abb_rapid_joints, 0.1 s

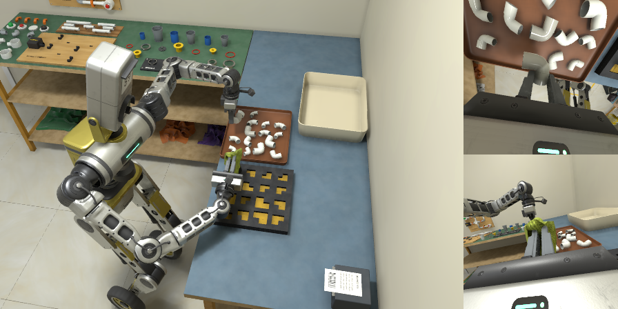R joints 52 4 -71 75 -25 42 -100, 381 222 159, -25 95 21, 97 26 0, 6. L joints 106 112 -98 118 -89 97 25, 251 482 101, 2 -5 -100, 31 -95 5, 27. Torso joints 360. Base. Camera 855 -704 1292, -31 61 -73, 90 44 -2
T_ROB_R: MoveAbsJ [52.2,4.1,-71.3,74.7,-24.8,42.2,-99.7], vmax, fine, tool0;
T_ROB_R: g_MoveTo 5.8;
T_ROB_L: MoveAbsJ [106.2,111.9,-98.1,118.3,-89.2,97.4,25.4], vmax, fine, tool0;
T_ROB_L: g_MoveTo 26.6;
Set_torso [360.2];
Set_base [0.0,0.0,0.0];

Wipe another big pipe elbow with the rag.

T_ROB_R: MoveAbsJ [52.2,4.1,-71.3,74.6,-24.7,42.4,-99.8], vmax, fine, tool0;
T_ROB_R: g_MoveTo 4.4;
T_ROB_L: MoveAbsJ [109.1,107.7,-97.1,118.4,-80.7,97.7,11.4], vmax, fine, tool0;
T_ROB_L: g_MoveTo 0.5;
